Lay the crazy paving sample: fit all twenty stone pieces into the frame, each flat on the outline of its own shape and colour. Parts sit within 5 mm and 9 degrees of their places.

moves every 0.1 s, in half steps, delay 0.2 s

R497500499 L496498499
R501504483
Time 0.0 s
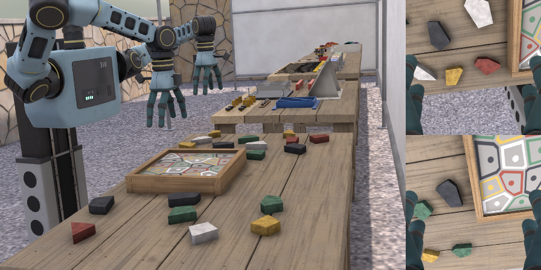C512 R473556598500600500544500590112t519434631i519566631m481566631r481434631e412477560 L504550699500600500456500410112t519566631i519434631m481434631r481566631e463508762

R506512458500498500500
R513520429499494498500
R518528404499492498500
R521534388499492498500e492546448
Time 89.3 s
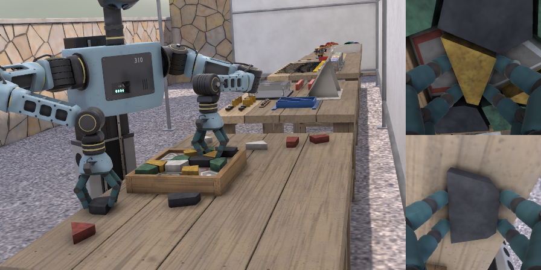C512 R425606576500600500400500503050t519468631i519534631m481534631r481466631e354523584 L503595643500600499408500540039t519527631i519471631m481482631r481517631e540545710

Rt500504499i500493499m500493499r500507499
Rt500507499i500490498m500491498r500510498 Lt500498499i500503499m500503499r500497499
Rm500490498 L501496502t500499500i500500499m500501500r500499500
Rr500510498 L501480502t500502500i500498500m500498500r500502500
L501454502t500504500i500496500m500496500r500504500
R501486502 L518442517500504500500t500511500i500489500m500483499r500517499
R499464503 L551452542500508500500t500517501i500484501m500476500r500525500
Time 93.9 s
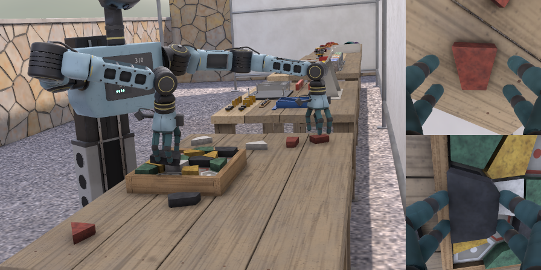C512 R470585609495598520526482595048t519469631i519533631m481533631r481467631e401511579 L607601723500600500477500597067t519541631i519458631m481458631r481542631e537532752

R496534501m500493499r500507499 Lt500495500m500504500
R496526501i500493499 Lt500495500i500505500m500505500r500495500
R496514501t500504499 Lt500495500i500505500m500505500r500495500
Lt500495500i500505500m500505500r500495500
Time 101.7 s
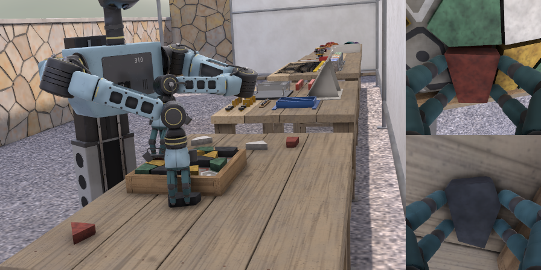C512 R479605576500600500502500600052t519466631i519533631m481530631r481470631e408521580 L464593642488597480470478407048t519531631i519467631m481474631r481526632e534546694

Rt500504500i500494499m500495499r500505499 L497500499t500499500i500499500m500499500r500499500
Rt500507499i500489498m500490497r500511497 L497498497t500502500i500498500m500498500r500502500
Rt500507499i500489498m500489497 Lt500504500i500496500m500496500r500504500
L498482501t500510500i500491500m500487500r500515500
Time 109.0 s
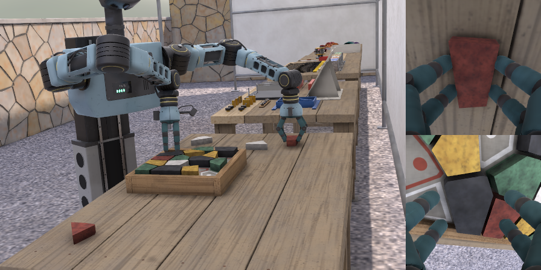C512 R470587653499597477508477403074t519454631i519544631m481543632r481456632e438508602 L580602719500600500597500476039t519528631i519473631m481475631r481524631e527522768

R475484441505552488500e448482456 L460400454499498503500
R474494439505568484500 L439422429498498507500
R474498439505574484500 L426452413499498509500
R473500442505576484500 L418476400499500509500
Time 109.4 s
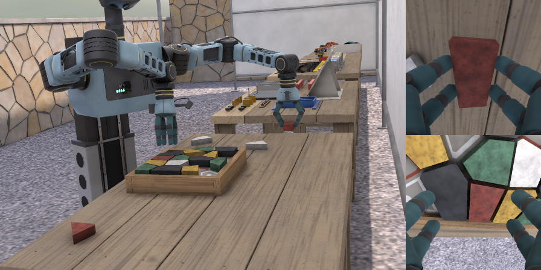C512 R467583645499598479482479404078t519453631i519547631m481547631r481452631e429505594 L575586712499600499597501476039t519528630i519472631m481475631r481524631e525520770

R473500442504576486500 L412490396499500509500
R471498442505576488500 L411496394497498509500
R472498444505578488500 L409498395497498509500
R470500445505578488500 L410498397497498509500
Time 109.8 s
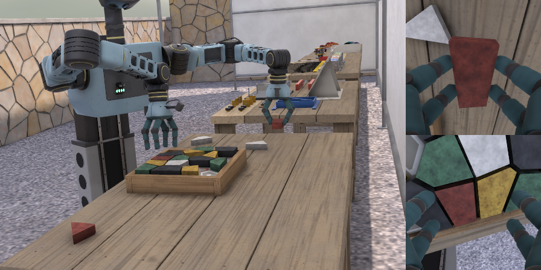C512 R463583635499599483440486421078t519453631i519547631m481547631r481452631e418505587 L561583696494600499597505477039t519528630i519473631m481475631r481524631e530523764

R470500445505578488500 L410498397497498509500
R469500443505576490500 L412498396497498509500e541526424
R469500443505576490500 L412498396499498509500
R467498443505576490500 L411496394499500509500
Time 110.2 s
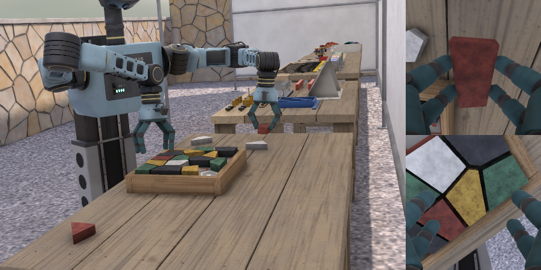C512 R458583625499599487411493455078t519453631i519547631m481547631r481452631e406506582 L547583678489599497597510478039t519528630i519473631m481475631r481524631e536528754

R468498445506578492500e426506484 L410498397497500509500
R466500446506578492500e425506488 L410498397497500509500
R466500446506578494500e426506492 L410498397497498509500
R466500446504576494500 L415498399497498509500
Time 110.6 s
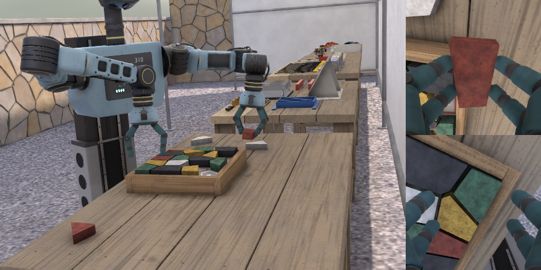C512 R453583616499600491400499499078t519453631i519547631m481547631r481452631e393507579 L532583660484599497596515478039t519528630i519473631m481475631r481524631e542532739

R466498446504576494500 L419500404497498509500
R466500446505578496500 L430500420497498509500
R464500446505578496500 L444502438e497510432
R465500448505578496500 L464502459
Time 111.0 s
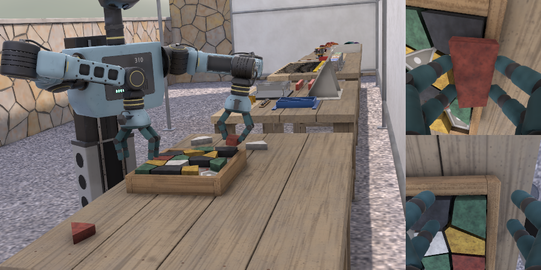C512 R447584607500600495410502543078t519453631i519547631m481547631r481452631e381509578 L518584644479598496596520479039t519528630i519473631m481475631r481524631e543536721

R463498449506576498500
R463500451506570498500 L492500494
R464502453504556499500e447510513 L498498501
R471502463502538499500
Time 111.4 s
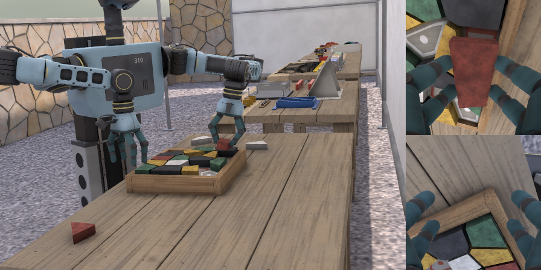C512 R441584598500600499437501578078t519453631i519547631m481547631r481452631e369513579 L514584638477597495596521479039t519528630i519473631m481475631r481524631e543537716

R483500478500520500500
hold
hold
hold
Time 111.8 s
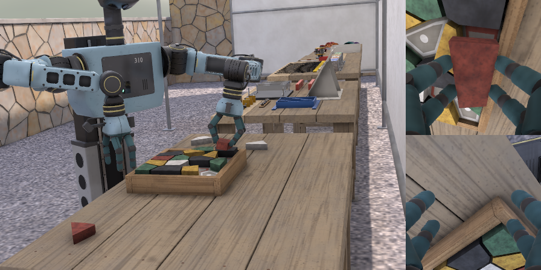C512 R438584593500600500452500587078t519453631i519547631m481547631r481452631e364513581 L514584638477597495596521479039t519528630i519473631m481475631r481524631e543537716

R499498503500500500500
hold
R498500501
hold
L501498504
hold
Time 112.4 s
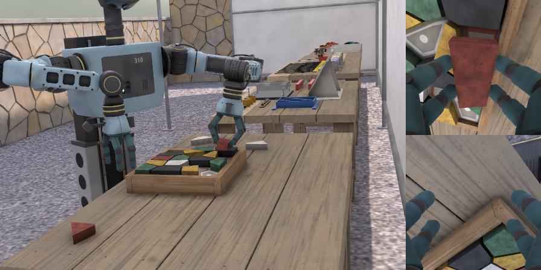C512 R438584593500600500452500588078t519453631i519547631m481547631r481452631e364513581 L514584638477597495596521479039t519528630i519473631m481475631r481524631e543537716

R499498503
hold
hold
L498504501499502504500t500496500i500509498m500508498r500492498
L498514501r500493499
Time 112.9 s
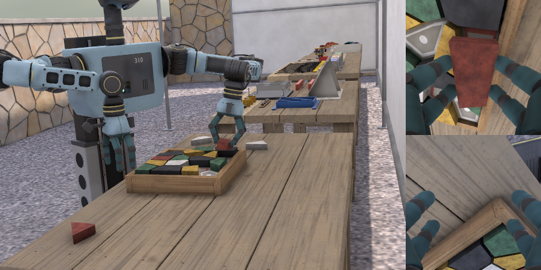C512 R438584593500600500452500588078t519453631i519547631m481547631r481452631e364513581 L514584639477597495596521479039t519528630i519473631m481475631r481524631e543537716

L498528501499502504500i500508498m500507499r500494499
L498538501499500503500t500496499i500507498m500506498
L498536501m500505499
L499530503i500506499
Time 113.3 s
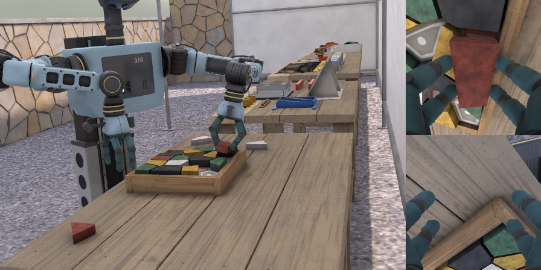C512 R438584593500600500452500588078t519453631i519547631m481547631r481452631e364513581 L514588638475597495595523478039t519529631i519473631m481475631r481525631e542539716

Lt500497500r500494499
L499508503
hold
hold
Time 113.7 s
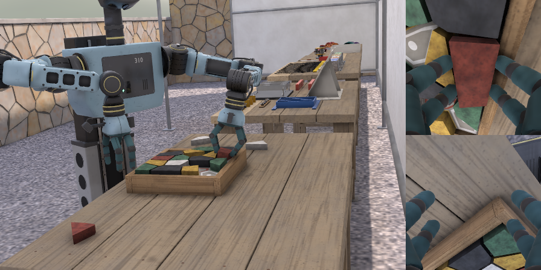C512 R438584593500600500452500588078t519453631i519547631m481547631r481452631e364513581 L514592638475597494595524479040t519529631i519473631m481475631r481525631e542540717

Li500505499r500494498
Lm500504499
Lt500498499i500503499m500502499r500497499
L496498501t500501500i500501500m500501500r500500501
L494498502t500502500i500498500m500498500r500502500
L494498500t500504500i500496500m500496500r500504500
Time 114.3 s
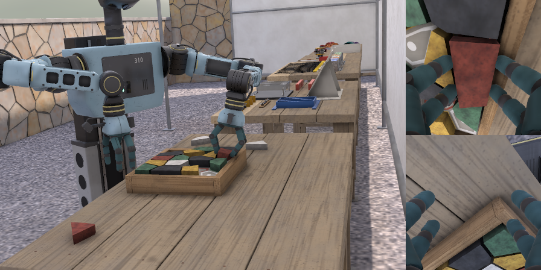C512 R438584593500600500452500588078t519453631i519547631m481547631r481452631e364513581 L514593638475597494595523479040t519529631i519472631m481475631r481525631e542540717

L496490501t500510500i500490500m500488500r500513499
L501474502t500514500i500484500m500482500r500518500
L503460503503500491500
L501450502507500470500
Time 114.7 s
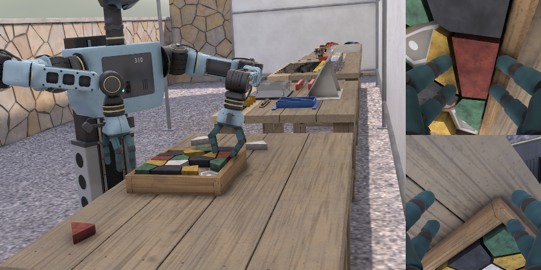C512 R438584593500600500452500588078t519453631i519547631m481547631r481452631e364513581 L513592638475597494595523479052t519536631i519467631m481468631r481532631e542540716

L498456501507500464500
L498472501505500471500
hold
hold
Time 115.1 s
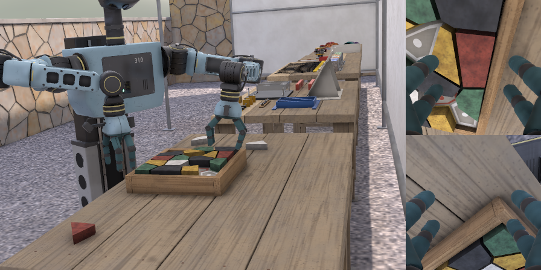C512 R438584593500600500452500588078t519453631i519547631m481547631r481452631e364513581 L514585638489599497597510479072t519544631i519456631m481456631r481544631e542536712

hold
B500500501
B499499506
B497497517
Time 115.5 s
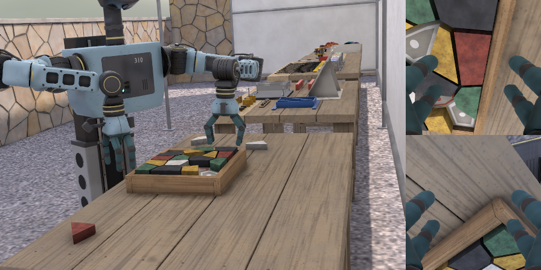C512 R438584593500600500452500588078t519453631i519547631m481547631r481452631e364513581 L514584638492600498598507479073t519544631i519456631m481456631r481544631e542536712

B495494531
B493492543
B491490554
B490489563
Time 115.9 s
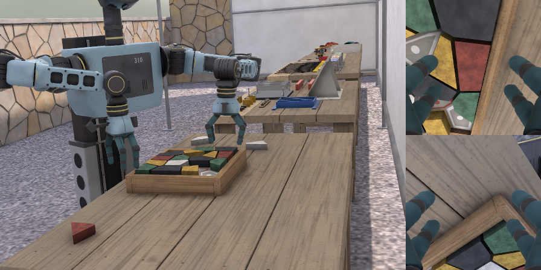C512 R442584594500600500446500584078t519453631i519547631m481547631r481452631e370513577 L515584644492600498599507485073t519544631i519456631m481456631r481544631e538536721

B489487570
B489486575
B488486578
B488486579
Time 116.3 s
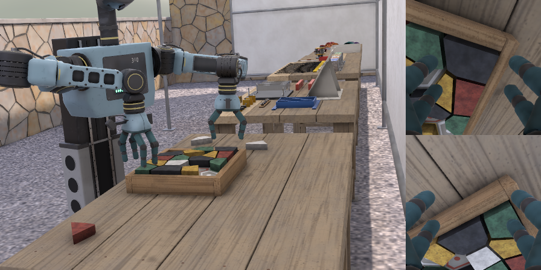C512 R454584600500600500431500573078t519453631i519547631m481547631r481452631e388513569 L517584663493600496600507504073t519544631i519456631m481456631r481544631e524536744

B488486578
B489486574
B489487568
B490489561
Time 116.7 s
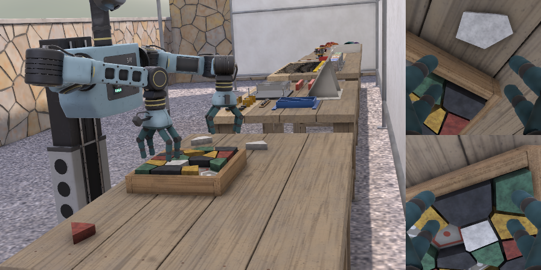C512 R468584610500600500417500555078t519453631i519547631m481547631r481452631e410513565 L514584686494600495596507527073t519544631i519456631m481456631r481544631e503536766

B492491552
B494493540
B496495528
B498497515
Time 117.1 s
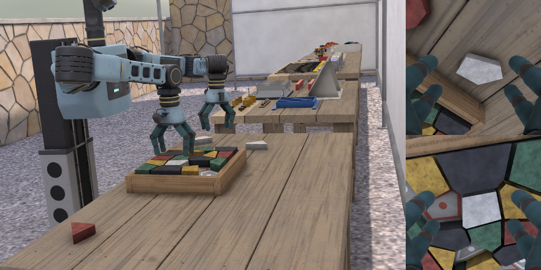C512 R476584619500600500408500540078t519453631i519547631m481547631r481452631e426513565 L508584702495600494590507543073t519544631i519456631m481456631r481544631e486536778

hold
hold
L498498501
hold
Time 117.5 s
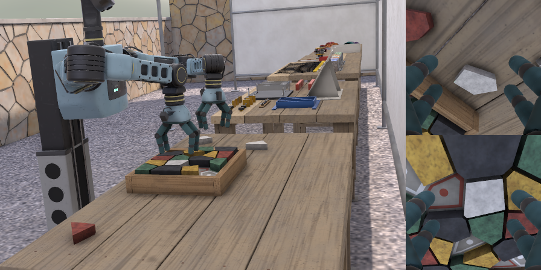C512 R478584621500600500407500537078t519453631i519547631m481547631r481452631e428513565 L507584705495600494588507546073t519544631i519456631m481456631r481544631e483536780

hold
R497500528 L493500523502484499500
R496502560 L488502548503468501500
R494502599 L484504568504448501500
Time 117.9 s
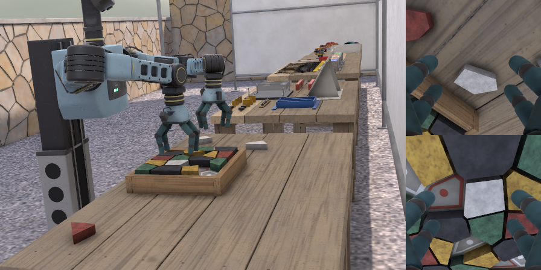C512 R478584622500600500407500537078t519453631i519547631m481547631r481452631e429513565 L507584705495600494588507548073t519544631i519456631m481456631r481544631e483536780

R493502622 L482506575505434503500
R492504633e609478578 L482506575505426503500
R491506637e610480593 L482506575505422503500
R492506639e604486603 L481506573504422501500
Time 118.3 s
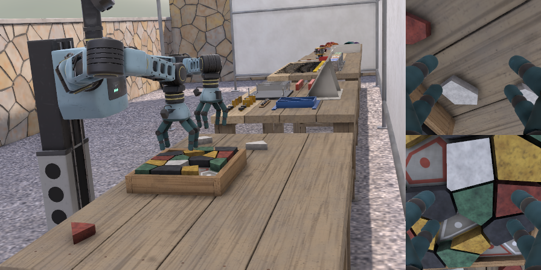C512 R477585640500600499407500537078t519453631i519547631m481547631r481452631e444510574 L505585717496600495566506575073t519544631i519456631m481456631r481544631e476535790

R490508640e594492610 L481508573506422500500
R490510640 L481508571506422500500
R490512640 L483508571504422501500
R492516639 L483510571504422501500
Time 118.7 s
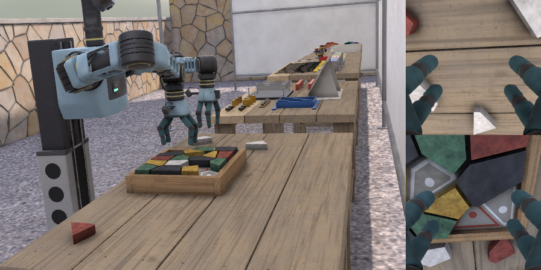C512 R476586663500600499407500537078t519453631i519547631m481547631r481452631e461508592 L502586729498600497526504596073t519544631i519456631m481456631r481545631e467534799

R491520637 L483512571504422501500
R493530630 L483516571504424501500
R494538618 L482518569504424501500
R494550586 L483524564504426499500
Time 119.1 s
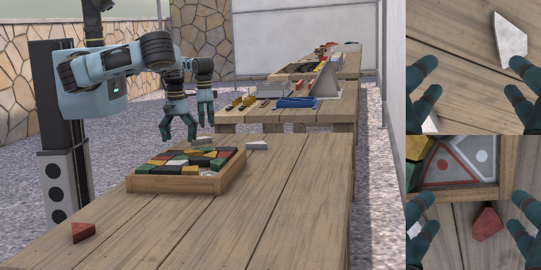C512 R475589686500600499407500537078t519453631i519547631m481547631r481452631e471511614 L500588742499600498481502598073t519544631i519456631m481456631r481545631e457531806

R495554550 L484532560504430499500
R498542520 L486544542504448499500
R499522504 L491550526502470499500
L495538510
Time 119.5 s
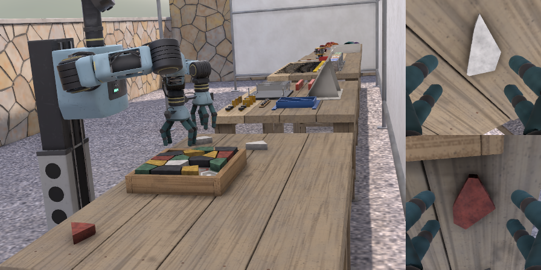C512 R475598698500600499407500537078t519453631i519547631m481547631r481452631e473516626 L497594752500600500444500583073t519544631i519456631m481456631r481545631e448528810

L497520503500496500500
hold
hold
hold
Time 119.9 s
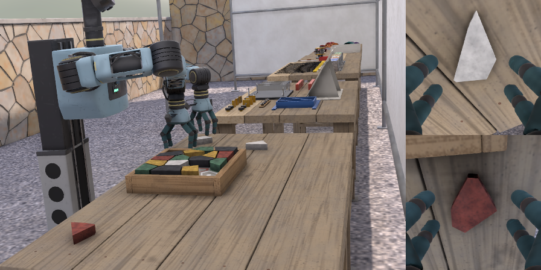C512 R475599698500600500407500537078t519453631i519547631m481547631r481452631e473517626 L497599754500600500439500579073t519544631i519456631m481456631r481545631e447529810

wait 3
L499498496
hold
hold
L499498498
hold
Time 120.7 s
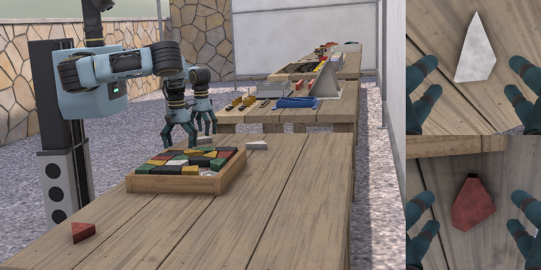C512 R475599698500600500407500537078t519453631i519547631m481547631r481452631e473517626 L497599753500600500439500580073t519544631i519456631m481456631r481545631e448529810

hold
R497522499500504500500t500506500i500495500m500496500r500505500
R497544499500506500500
R497546499t500506500i500495500r500506500
R497530497t500506500i500495500m500496500r500505500
Rt500505500i500495500m500496500r500505500
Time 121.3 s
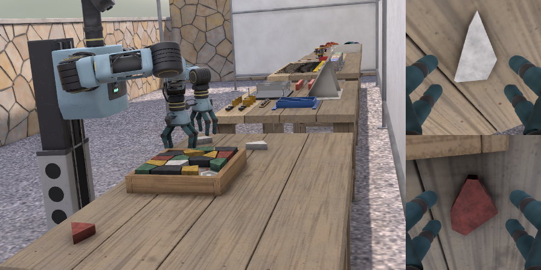C512 R475603698500600500408500539070t519458631i519543631m481544631r481456631e474520627 L497599753500600500439500580073t519544631i519456631m481456631r481545631e448529810

Rt500505500i500495500m500496500r500505500
R497500499t500505500i500495500m500496500r500505500
Rt500505500i500495500m500495500r500505500
Rt500505500i500495500r500505500
